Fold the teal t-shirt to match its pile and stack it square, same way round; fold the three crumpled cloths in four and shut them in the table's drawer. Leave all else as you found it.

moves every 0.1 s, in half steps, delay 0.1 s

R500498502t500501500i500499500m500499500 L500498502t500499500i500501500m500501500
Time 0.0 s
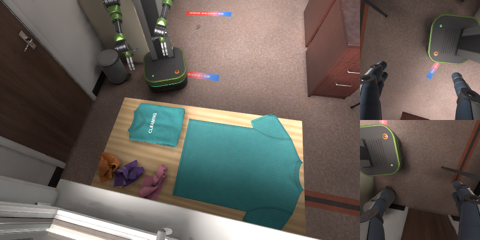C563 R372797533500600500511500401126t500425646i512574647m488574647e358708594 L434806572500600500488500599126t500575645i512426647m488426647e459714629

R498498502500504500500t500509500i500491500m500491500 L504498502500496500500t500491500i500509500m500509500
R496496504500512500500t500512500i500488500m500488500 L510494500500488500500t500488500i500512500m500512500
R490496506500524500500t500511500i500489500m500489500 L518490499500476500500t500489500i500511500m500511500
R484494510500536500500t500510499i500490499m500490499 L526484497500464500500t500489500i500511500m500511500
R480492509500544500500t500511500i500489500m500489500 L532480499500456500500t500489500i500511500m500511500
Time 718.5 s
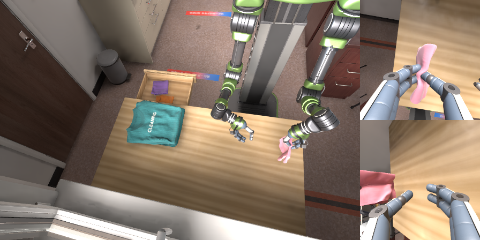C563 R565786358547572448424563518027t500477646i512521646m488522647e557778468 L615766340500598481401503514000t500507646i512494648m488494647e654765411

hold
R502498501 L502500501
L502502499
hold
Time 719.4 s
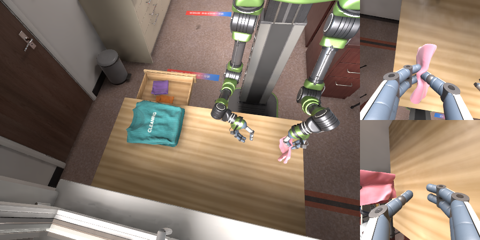C563 R565786358547572448424563518027t500477646i512521646m488522647e557778468 L616766339500598481401503514000t500507646i512494648m488494647e655765412

hold
L516492499497500490500
L534486496494502481500
L534486496494502481500
L522492497
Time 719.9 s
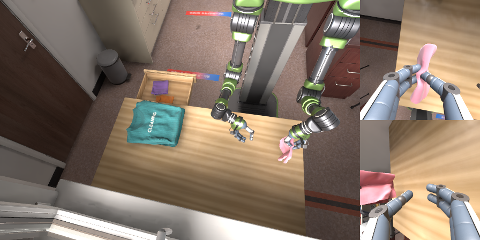C563 R565786358547572448424563518027t500477646i512521646m488522647e557778468 L618766339504598480401507514000t500507646i512494648m488494647e654765411

hold
L502498501
hold
hold
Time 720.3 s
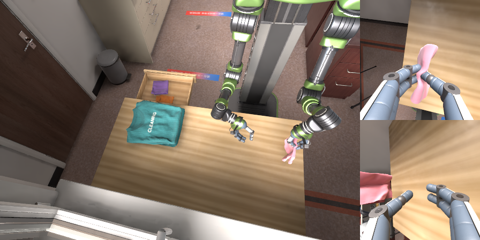C563 R565786358547572448424563518027t500477646i512521646m488522647e557778468 L620765338509597478402512515000t500507646i512494648m488494647e654764410

hold
hold
hold
hold
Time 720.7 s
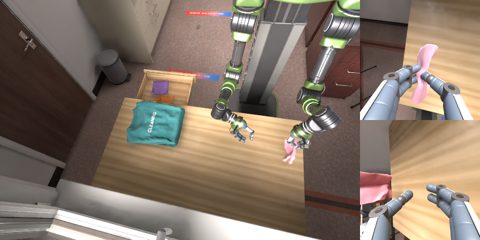C563 R565786358547572448424563518027t500477646i512521646m488522647e557778468 L620765338509597478402512515000t500507646i512494648m488494647e654764410

hold
hold
hold
hold
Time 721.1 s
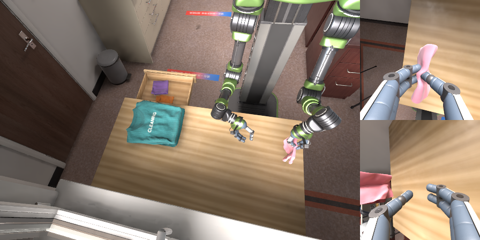C563 R565786358547572448424563518027t500477646i512521646m488522647e557778468 L620765338509597478402512515000t500507646i512494648m488494647e654764410

hold
hold
hold
hold
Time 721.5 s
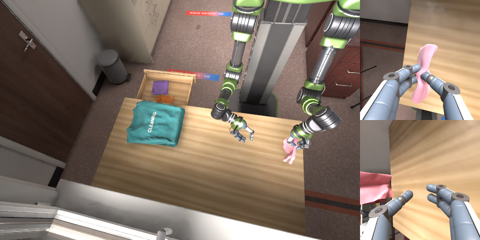C563 R565786358547572448424563518027t500477646i512521646m488522647e557778468 L620765338509597478402512515000t500507646i512494648m488494647e654764410

hold
hold
hold
hold
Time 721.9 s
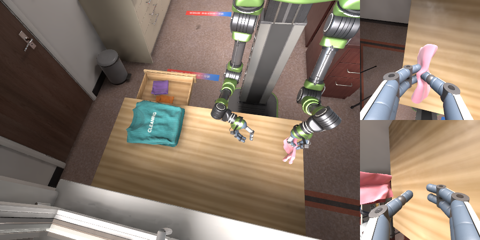C563 R565786358547572448424563518027t500477646i512521646m488522647e557778468 L620765338509597478402512515000t500507646i512494648m488494647e654764410

hold
hold
hold
hold
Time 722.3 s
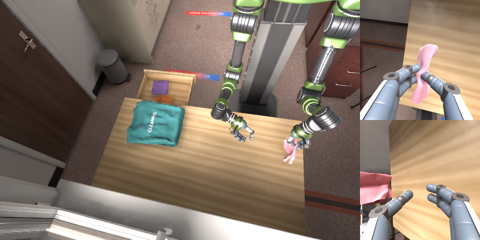C563 R565786358547572448424563518027t500477646i512521646m488522647e557778468 L620765338509597478402512515000t500507646i512494648m488494647e654764410

hold
hold
hold
hold
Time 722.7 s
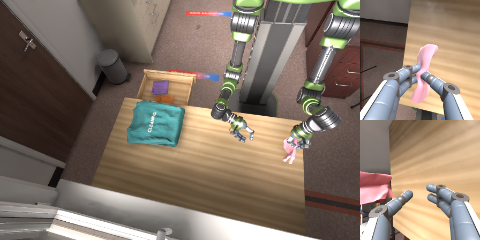C563 R565786358547572448424563518027t500477646i512521646m488522647e557778468 L620765338509597478402512515000t500507646i512494648m488494647e654764410

L444514494508498548500
L408526486517498585500
L464518477512498559500
L546496474502498506500
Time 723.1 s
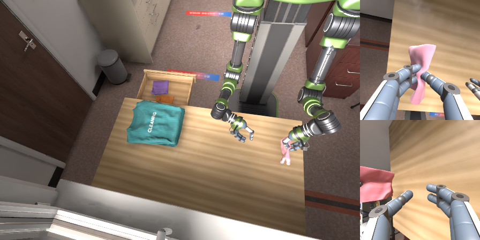C563 R565786358547571448425563518027t500477646i512521646m488522647e557778468 L611768337483597483402486514000t500507646i512494648m488494647e656765411

L528494489499500502500
L459504510507500529500
L477502507502500514500
L540492494496500478500
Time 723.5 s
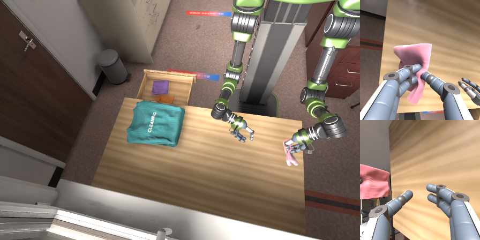C563 R566786358547572448424563518027t500477646i512521646m488522647e557778468 L611768335475596485404476513000t500507646i512494648m488494647e659765411

L524492495497500489500
L455506511506500525500
L452508513504500520500
L503498503498500486500
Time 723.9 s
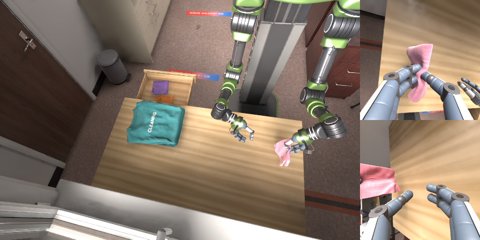C563 R566786358547572448424563518027t500477646i512521646m488522647e557778468 L611768335474595485404476513000t500507646i512494648m488494647e659765411

L538490495492500467500
hold
hold
L504498501
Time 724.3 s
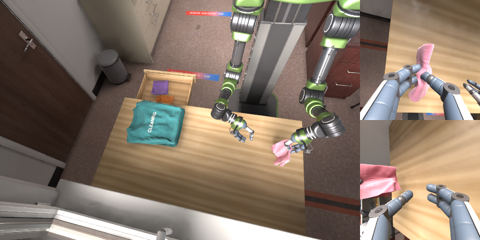C563 R565786358547572448424563518027t500477646i512521646m488522647e557778468 L614767335486597483402488514000t500507646i512494648m488494647e658765410

hold
hold
L501498502
hold
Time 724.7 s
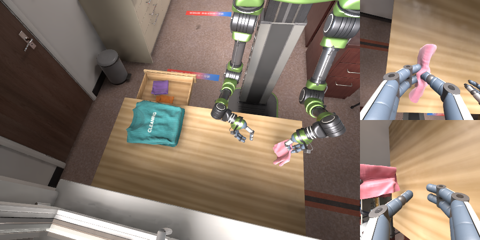C563 R566786358547572448424563518027t500477646i512521646m488522647e557778468 L615767335486598482402489514000t500507646i512494648m488494647e658765410

hold
hold
hold
hold
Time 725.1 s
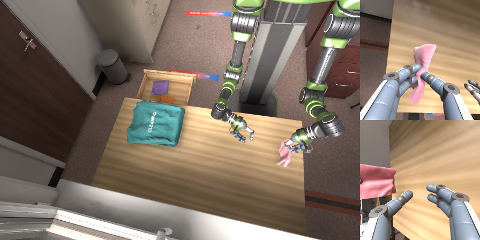C563 R566786358547572448424563518027t500477646i512521646m488522647e557778468 L615767335486597482402489514000t500507646i512494648m488494647e658765410

hold
hold
hold
hold
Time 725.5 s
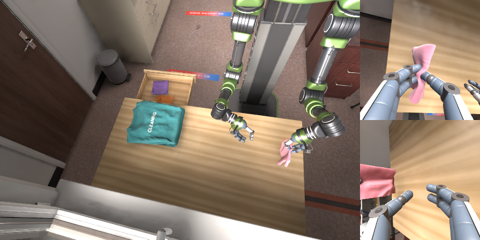C563 R566786358547572448424563518027t500477646i512521646m488522647e557778468 L615767335486597482402489514000t500507646i512494648m488494647e658765410

hold
hold
hold
hold
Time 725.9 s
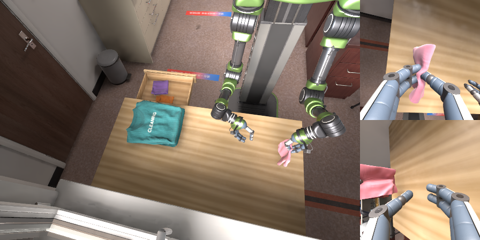C563 R566786358547572448424563518027t500477646i512521646m488522647e557778468 L615767335486597482402489514000t500507646i512494648m488494647e658765410

hold
hold
hold
hold
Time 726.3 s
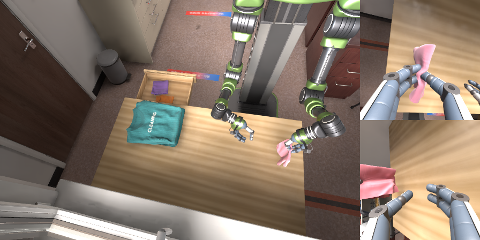C563 R566786358547572448424563518027t500477646i512521646m488522647e557778468 L615767335486597482402489514000t500507646i512494648m488494647e658765410

hold
hold
hold
hold
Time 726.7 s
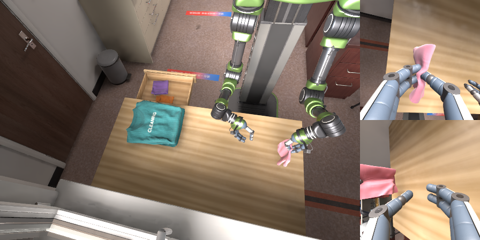C563 R566786358547572448424563518027t500477646i512521646m488522647e557778468 L615767335486597482402489514000t500507646i512494648m488494647e658765410

hold
hold
hold
hold
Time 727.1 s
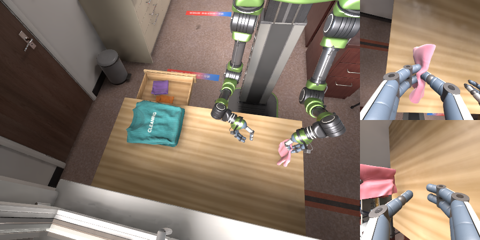C563 R566786358547572448424563518027t500477646i512521646m488522647e557778468 L615767335486597482402489514000t500507646i512494648m488494647e658765410

hold
R487496504497502505500 L499500504
R467492508497502511500 L498500509
R441486513496502520500 L498502515499500498500
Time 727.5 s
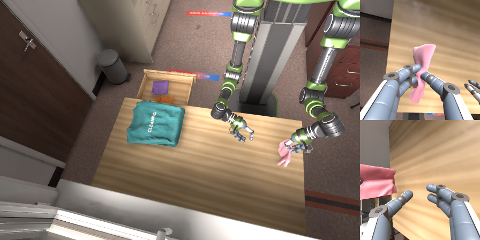C563 R565786358546572448424562518027t500477646i512521646m488522647e557778468 L614767335486597483402489514000t500507646i512494648m488494647e658765410

R422482517494502527500 L498502520
R410480521493504531500 L498502521
R404480523491504532500 L498502521
R404480523491504534500 L498502521
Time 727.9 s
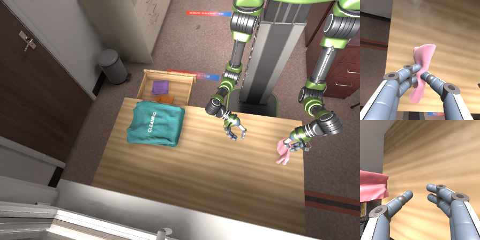C563 R552784361534576444416551517027t500477646i512521646m488522647e556778468 L614768338487598482402490514000t500507646i512494648m488494647e658766412

R404480521491504534500 L498502521499500498500
R404480521493504533500 L498502521
R404480521493504533500 L496502522501500498500
R404480521493502533500 L496502522
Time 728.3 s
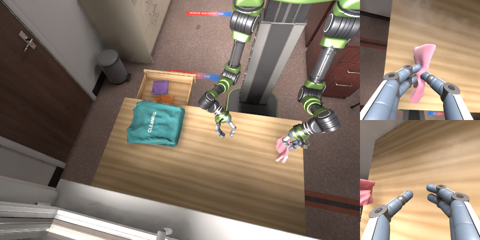C563 R535781364519578440408535517027t500477646i512521646m488522647e553778467 L614768341488598482401490514000t500507646i512494648m488494647e658767414

R404480521491502534500 L496502522
R404478521491504534500 L498502521499500498500
R404478521491504532500 L498504521
R406480520491504532500 L498502521
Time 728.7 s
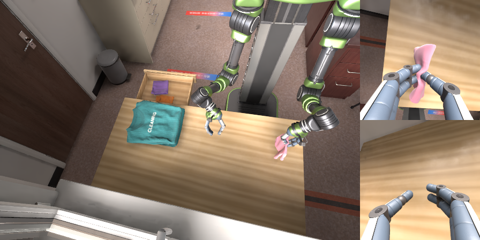C563 R518777367503577436403518517027t500477646i512521646m488522647e549777465 L613769344489598482401491514000t500507646i512494648m488494647e657768417

R408482519493504531500 L498504521499500498500
R420484518494504529500 L497502518
R438486515494504523500 L498502515
R464492511496502514500
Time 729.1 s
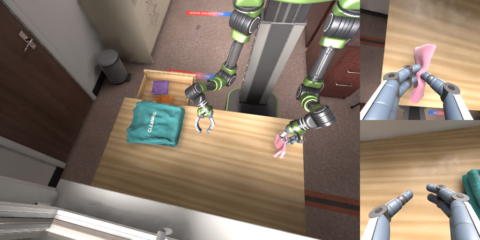C563 R503775370489573433402502519027t500477646i512521646m488522647e546776464 L612770347490598482401492514000t500507646i512494648m488494647e657769419

hold
hold
hold
hold
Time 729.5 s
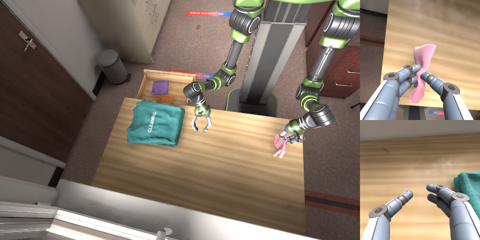C563 R499774371485572432402498519027t500477646i512521646m488522647e545776464 L612770348490598482401492514000t500507646i512494648m488494647e657770420

hold
hold
B499497500
B496493500
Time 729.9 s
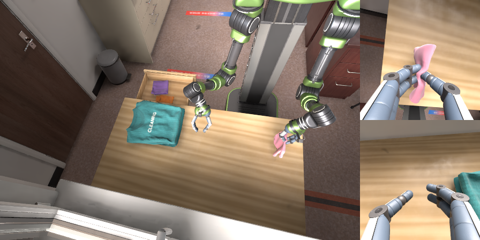C563 R499774371485572432402498519027t500477646i512521646m488522647e545776464 L612770348490598482401492514000t500507646i512494648m488494647e657770420

R501498502 B492487500
R497498503500500500500 B489481500
R497498505 B486475500
B483469500
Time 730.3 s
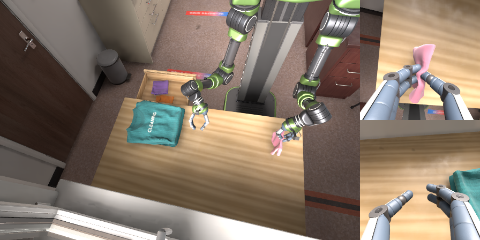C563 R495774375485572432402498520027t500477646i512521646m488522647e541776468 L607770352490598482401492514000t500507646i512494648m488494647e653770423

B480464500
B477460500
B474456500
B472451500
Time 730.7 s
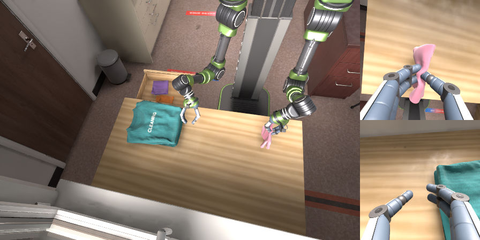C563 R481774386485572432402498520027t500477646i512521646m488522647e529776478 L594770364490598482401492514000t500507646i512494648m488494647e641770434

B470447500
B468443500
B466440500
B465437500
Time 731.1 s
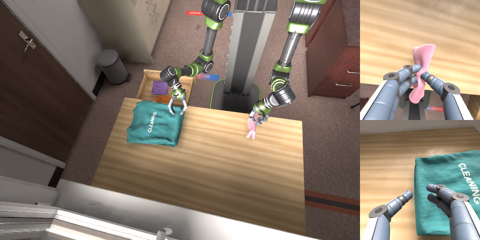C563 R462774403485572432402498520027t500477646i512521646m488522647e510776495 L575770381490598482401492514000t500507646i512494648m488494647e623770450

B463436500
B462434500
B462433500
B462432500
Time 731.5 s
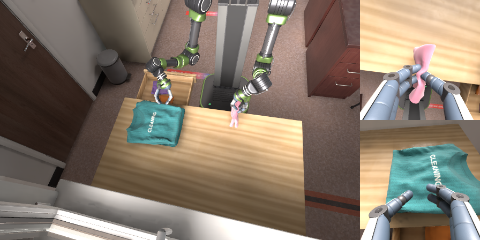C563 R440774424485572432402498519027t500477646i512521646m488522647e488776515 L552770401490598482401492514000t500507646i512494648m488494647e601770470

B461432500
B461432500
B462433500
B463435500
